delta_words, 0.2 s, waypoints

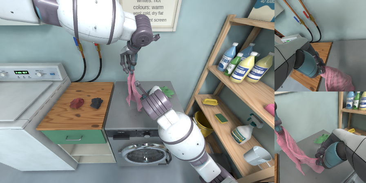R 42 428 456, -45 75 48, 73 0 68, 0, tips 21 45 154, 32 63 155, 6 62 155. L -46 308 559, 0 100 1, 66 1 -75, 0, tips 21 -44 154, 30 -61 154, 6 -61 153. Base. Head 0 40. Camera 1515, 0 64 76, 100 0 0

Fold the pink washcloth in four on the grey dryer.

R right 12 up 9 away 4 tipnear 2 ccw 6 tipright 3t504532487i497483492m501490495 L left 6 down 2 near 1 cw 7t504469488i498519492m501506497 B500500500
